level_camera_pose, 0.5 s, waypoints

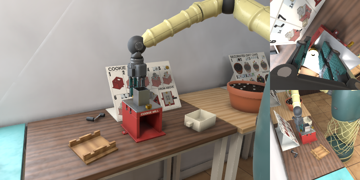R 8 309 926, 0 100 0, 72 0 -69, 32. Base. Camera 469, 0 30 95, 100 1 0
R502577481500600500572500431032 B500500500

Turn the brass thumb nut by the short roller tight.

R498577482500600499596500526032
